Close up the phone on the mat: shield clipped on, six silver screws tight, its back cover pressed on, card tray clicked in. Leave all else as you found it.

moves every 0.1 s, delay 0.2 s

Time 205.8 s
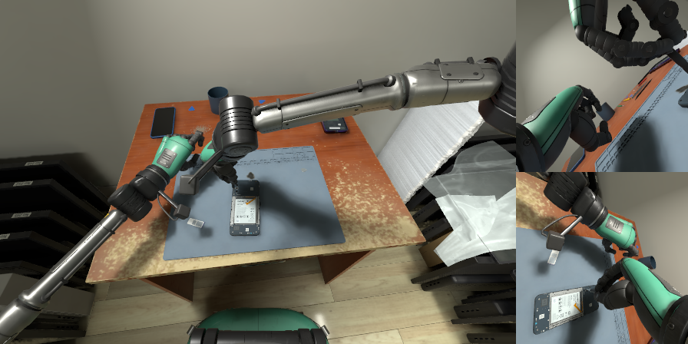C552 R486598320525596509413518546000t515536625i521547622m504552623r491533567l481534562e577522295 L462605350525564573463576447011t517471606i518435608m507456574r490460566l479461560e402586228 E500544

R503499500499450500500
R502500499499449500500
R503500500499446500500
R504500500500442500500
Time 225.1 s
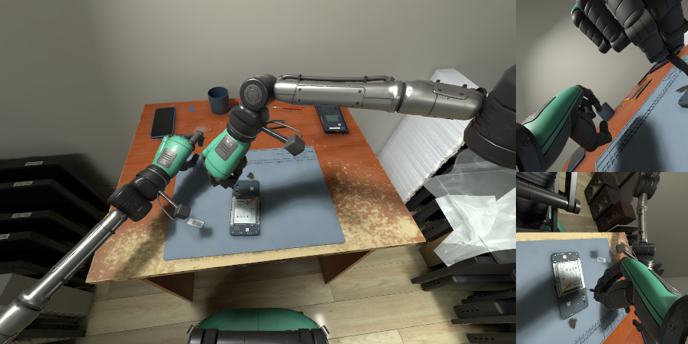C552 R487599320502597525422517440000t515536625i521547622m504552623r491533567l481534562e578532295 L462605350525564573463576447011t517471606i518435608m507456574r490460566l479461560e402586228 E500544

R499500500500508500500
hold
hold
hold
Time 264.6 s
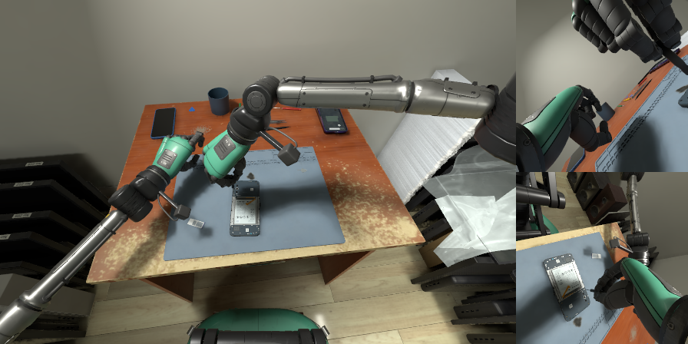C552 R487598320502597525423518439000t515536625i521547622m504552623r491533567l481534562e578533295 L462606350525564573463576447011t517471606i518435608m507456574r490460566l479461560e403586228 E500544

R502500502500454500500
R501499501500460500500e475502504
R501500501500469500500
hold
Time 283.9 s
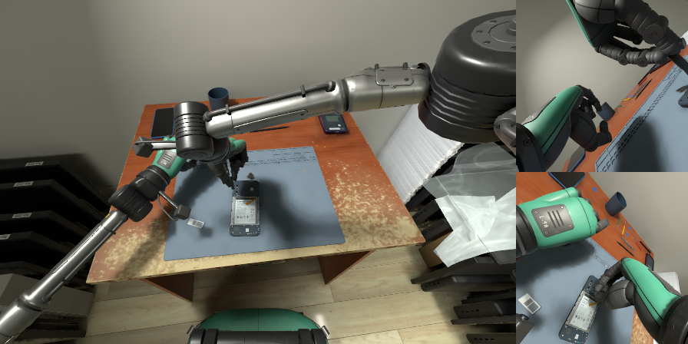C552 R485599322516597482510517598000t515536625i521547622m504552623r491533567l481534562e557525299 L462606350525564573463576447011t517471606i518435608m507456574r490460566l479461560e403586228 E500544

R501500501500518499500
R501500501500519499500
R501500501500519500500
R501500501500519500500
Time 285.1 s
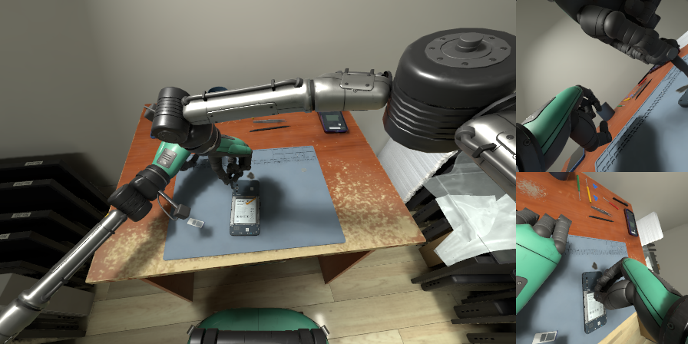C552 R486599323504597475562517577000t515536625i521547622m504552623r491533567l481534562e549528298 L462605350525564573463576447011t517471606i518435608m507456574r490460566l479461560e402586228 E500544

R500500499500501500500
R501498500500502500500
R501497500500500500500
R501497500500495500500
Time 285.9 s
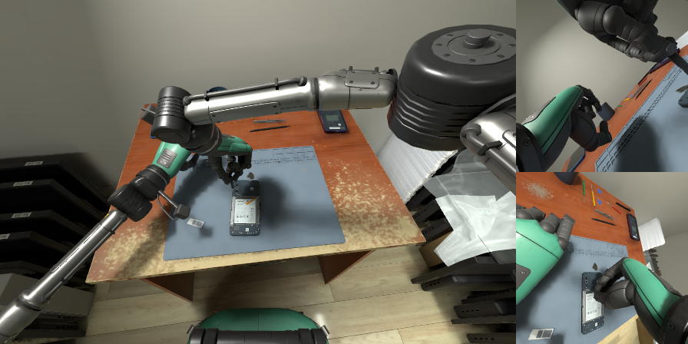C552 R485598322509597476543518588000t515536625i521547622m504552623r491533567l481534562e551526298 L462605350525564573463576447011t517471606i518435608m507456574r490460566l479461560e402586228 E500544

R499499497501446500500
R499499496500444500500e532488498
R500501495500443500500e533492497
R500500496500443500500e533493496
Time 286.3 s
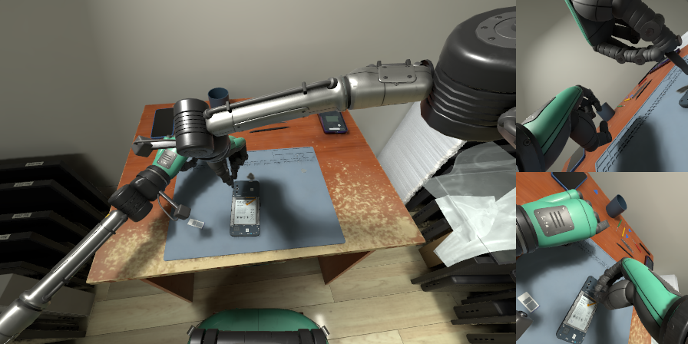C552 R485598322522597487482517597000t515536625i521547622m504552623r491533567l481534562e562523298 L462606350525564573463576447011t517471606i518435608m507456574r490460566l479461560e403586228 E500544

R501500496500443501500e534495494
R502500496500443501500
R502499497500445501500
R502500497500449500500e515498496
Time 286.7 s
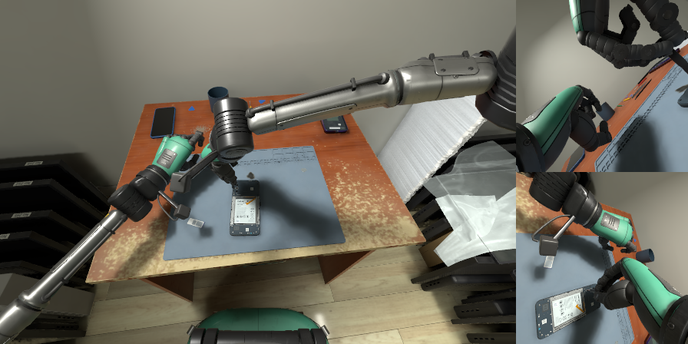C552 R486598321525597506418518555000t515536625i521547622m504552623r491533567l481534562e574520296 L462605350525564573463576447011t517471606i518435608m507456574r490460566l479461560e402586228 E500544

R502499499499452500500
R503499500499453500500
R503500500499452501500
R504500500500450501500
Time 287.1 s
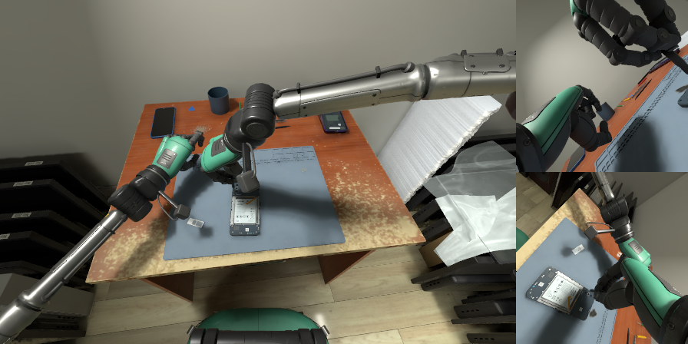C552 R486598320516597520402518490000t515536625i521547622m504552623r491533567l481534562e579522295 L462605350525564573463576447011t517471606i518435608m507456574r490460566l479461560e402586228 E500544

R504500500500446500500
R503500500500443500500
R503501501500442500500e472513506
R502500502500449500500
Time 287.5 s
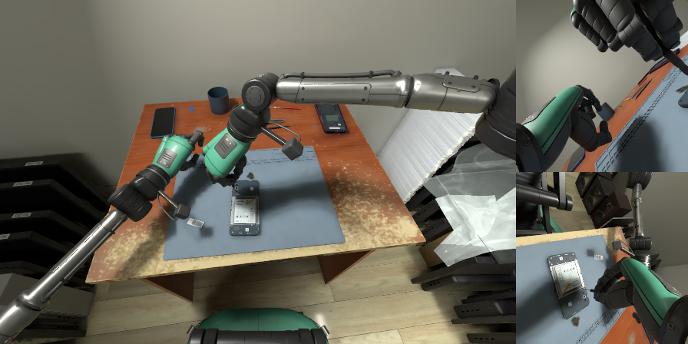C552 R487598321498597525434518427000t515536625i521547622m504552623r491533567l481534562e576532296 L462605350525564573463576447011t517471606i518435608m507456574r490460566l479461560e402586228 E500544

R502499502500458500500
R501500501500475499500
R501501500501491499500
R500501500501503499500
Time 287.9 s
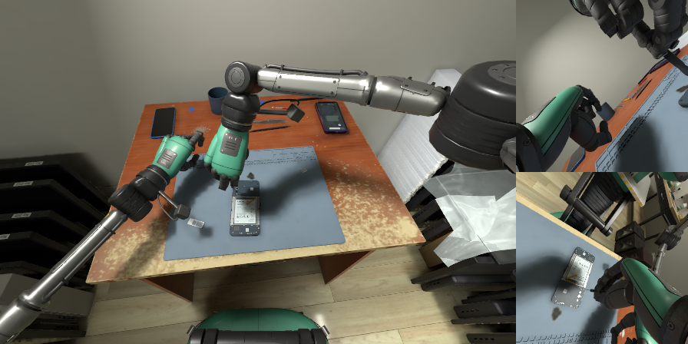C552 R487598321484597519484517403000t515536625i521547622m504552623r491533567l481534562e566534297 L462605350525564573463576447011t517471606i518435608m507456574r490460566l479461560e402586228 E500544

R500501500500507500500
R500501500500508500500
R500501500500507500500
R500500499500505500500
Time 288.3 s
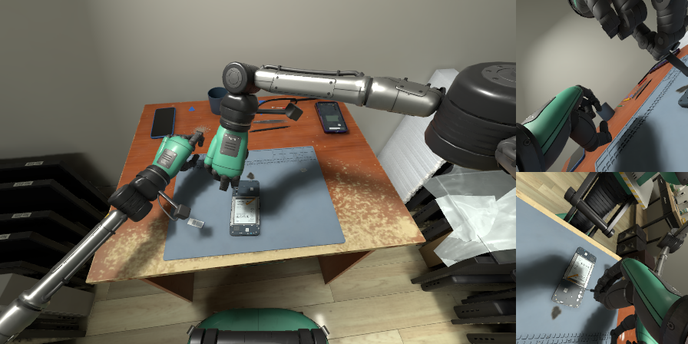C552 R487599321486597521478517404000t515536625i521547622m504552623r491533567l481534562e567535297 L462605350525564573463576447011t517471606i518435608m507456574r490460566l479461560e402586228 E500544

hold
hold
hold
R500500500500502500500
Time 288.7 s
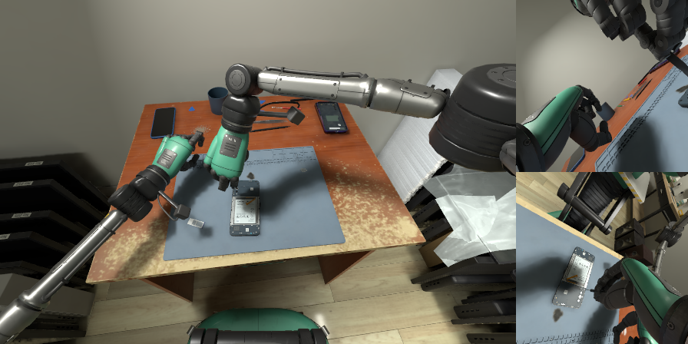C552 R487599321487597521474517405000t515536625i521547622m504552623r491533567l481534562e568535297 L462605350525564573463576447011t517471606i518435608m507456574r490460566l479461560e402586228 E500544

R500500500500503500500e501496500
R500500500500504500500
R499499500500504500500
hold
hold
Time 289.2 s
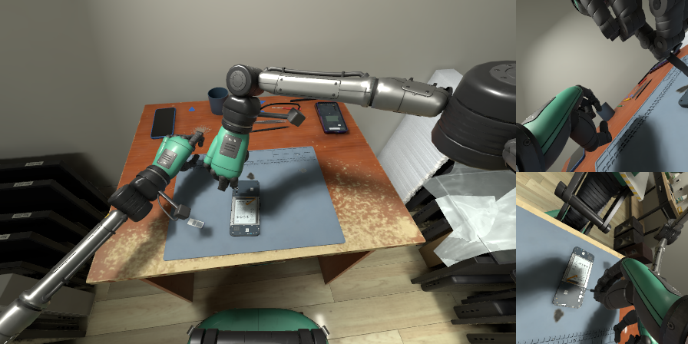C552 R487599321488597522470517406000t515536625i521547622m504552623r491533567l481534562e569534297 L462605350525564573463576447011t517471606i518435608m507456574r490460566l479461560e402586228 E500544

hold
hold
R500501500
hold
R500501499
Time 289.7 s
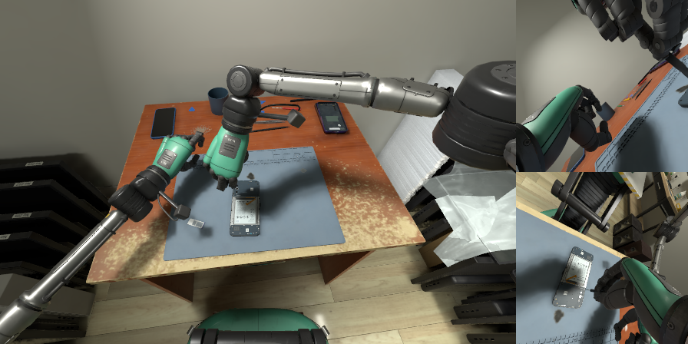C552 R487599321488597522469517407000t515536625i521547622m504552623r491533567l481534562e569534297 L462606350525564573463576447011t517471606i518435608m507456574r490460566l479461560e402586228 E500544

R500501499
hold
hold
hold
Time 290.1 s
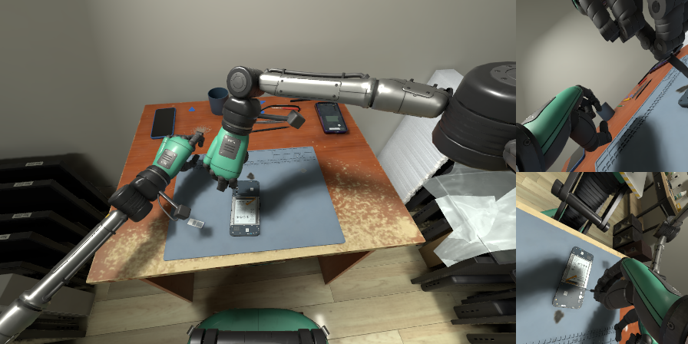C552 R487599321488597522469517407000t515536625i521547622m504552623r491533567l481534562e569534297 L462606350525564573463576447011t517471606i518435608m507456574r490460566l479461560e402586228 E500544

hold
hold
hold
hold
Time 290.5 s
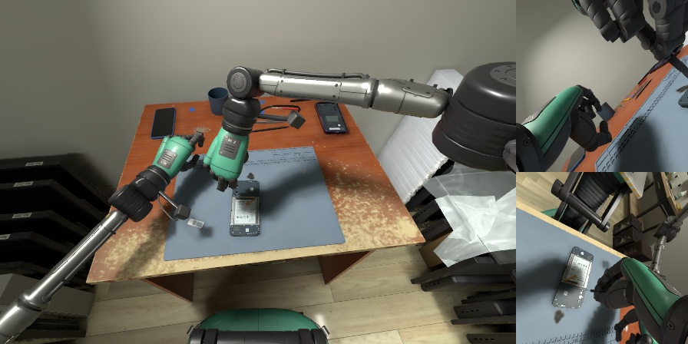C552 R487599321488597522469517407000t515536625i521547622m504552623r491533567l481534562e569534297 L462606350525564573463576447011t517471606i518435608m507456574r490460566l479461560e402586228 E500544

hold
hold
hold
hold
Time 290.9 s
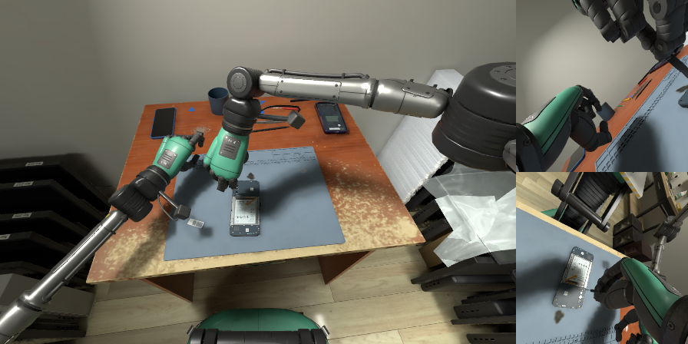C552 R487600321488597522469517407000t515536625i521547622m504552623r491533567l481534562e569534297 L462606350525564573463576447011t517471606i518435608m507456574r490460566l479461560e402586228 E500544

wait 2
R500499500
R500498500
R500497500500502500500
R500498500500504500500
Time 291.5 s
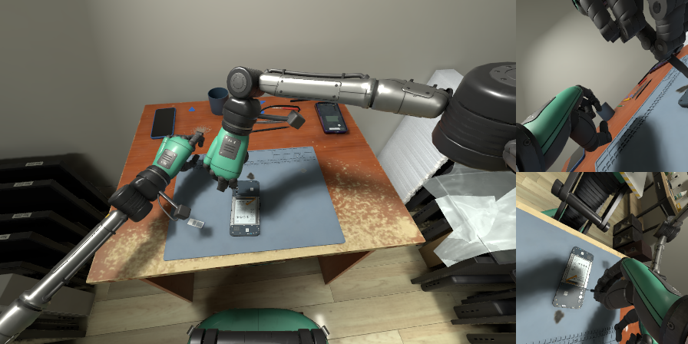C552 R487599321488597522469517407000t515536625i521547622m504552623r491533567l481534562e569534297 L462606350525564573463576447011t517471606i518435608m507456574r490460566l479461560e402586228 E500544

R500499500500505500500
R500500500500504500500
hold
hold
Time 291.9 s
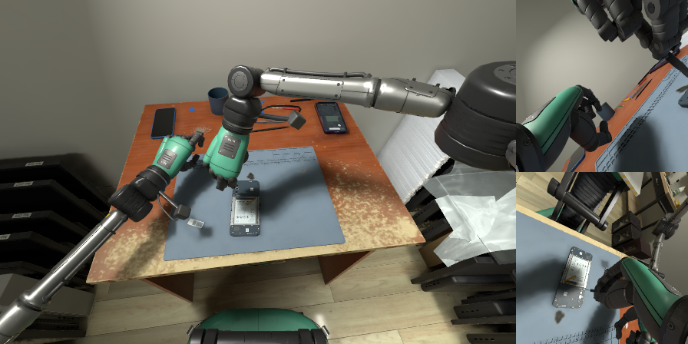C552 R487599321489597522464517408000t515536625i521547622m504552623r491533567l481534562e570534297 L462606350525564573463576447011t517471606i518435608m507456574r490460566l479461560e402586228 E500544

R500500499500502500500
R500500499500504500500
R501500499500505500500
R500500500500504500500
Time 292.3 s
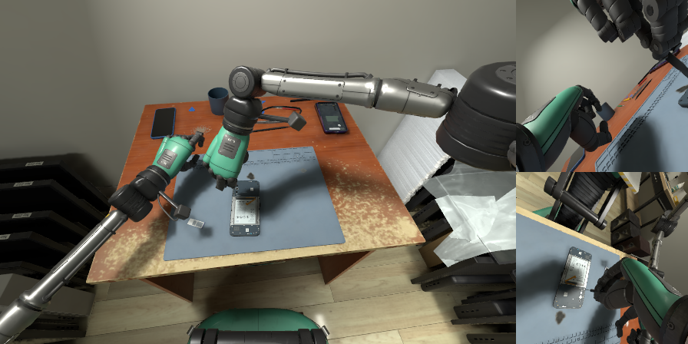C552 R487599321490597523461517410000t515536625i521547622m504552623r491533567l481534562e570534297 L462606350525564573463576447011t517471606i518435608m507456574r490460566l479461560e402586228 E500544

hold
hold
hold
hold
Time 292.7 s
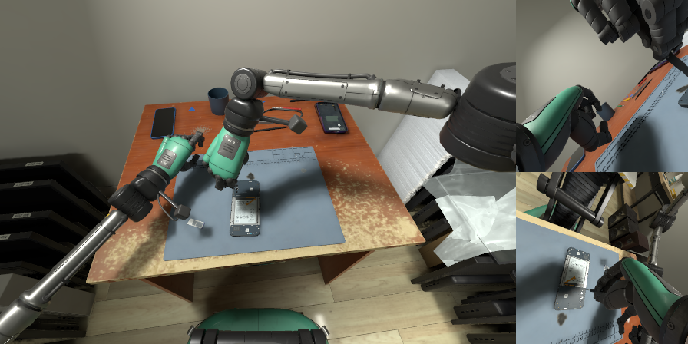C552 R487599321491597523458517411000t515536625i521547622m504552623r491533567l481534562e571534297 L462606350525564573463576447011t517471606i518435608m507456574r490460566l479461560e402586228 E500544

hold
R500501500
hold
hold
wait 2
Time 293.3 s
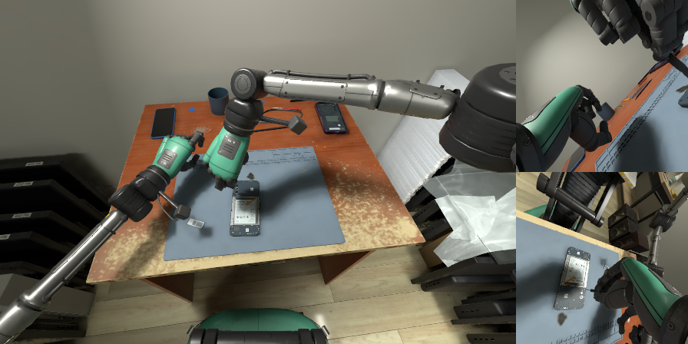C552 R487599321491597523458517411000t515536625i521547622m504552623r491533567l481534562e571534297 L462606350525564573463576447011t517471606i518435608m507456574r490460566l479461560e402586228 E500544

hold
hold
hold
hold
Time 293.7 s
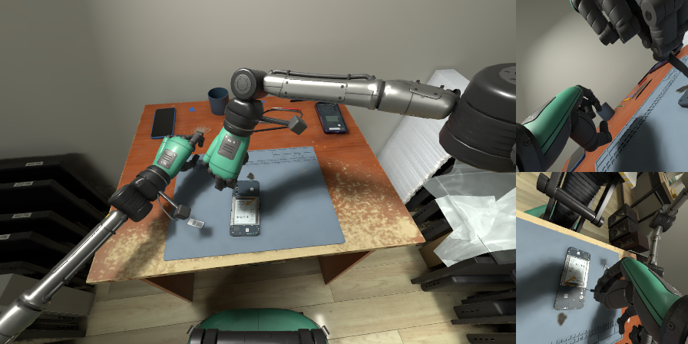C552 R487599321491597523458517411000t515536625i521547622m504552623r491533567l481534562e571534297 L462606350525564573463576447011t517471606i518435608m507456574r490460566l479461560e402586228 E500544

hold
hold
hold
R500499499
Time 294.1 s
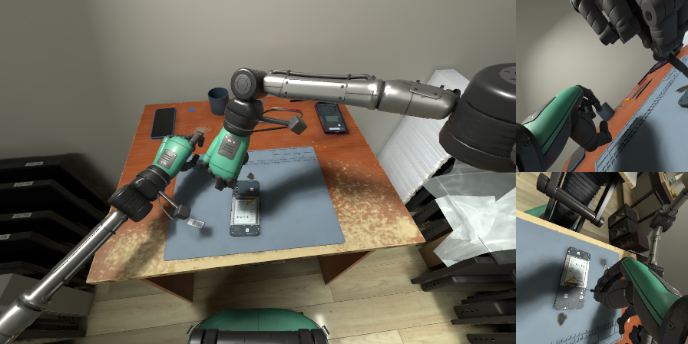C552 R487599321491597523458517411000t515536625i521547622m504552623r491533567l481534562e571534297 L462606350525564573463576447011t517471606i518435608m507456574r490460566l479461560e402586228 E500544

R500498499
R500498500500502500500
R500499500500504500500
R500500500500505500500
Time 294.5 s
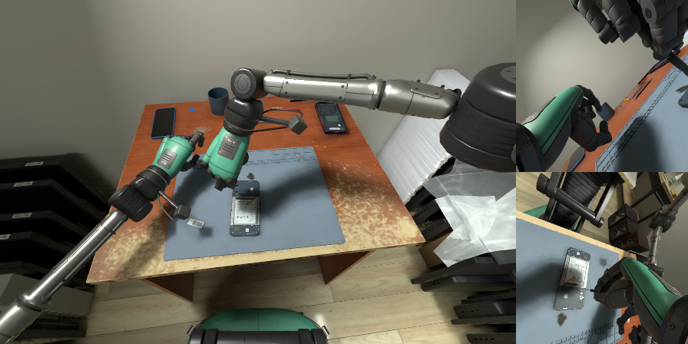C552 R487599321491597523457517411000t515536625i521547622m504552623r491533567l481534562e571534297 L462606350525564573463576447011t517471606i518435608m507456574r490460566l479461560e402586228 E500544

R500500500500504500500
hold
hold
R500499499500502500500
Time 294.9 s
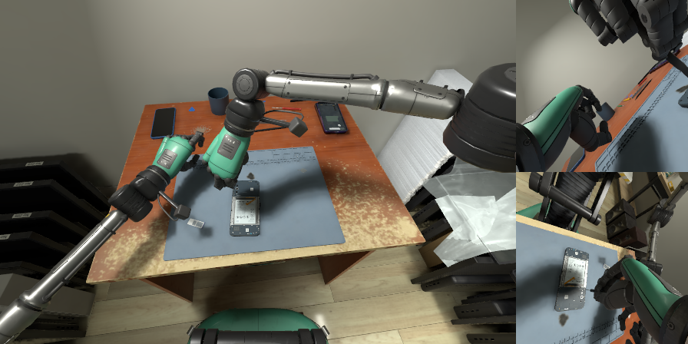C552 R487599321492597524452517414000t515536625i521547622m504552623r491533567l481534562e572534297 L462606350525564573463576447011t517471606i518435608m507456574r490460566l479461560e402586228 E500544

R500499499500504500500
R500500499500505500500
R500500500500504500500
R500500500
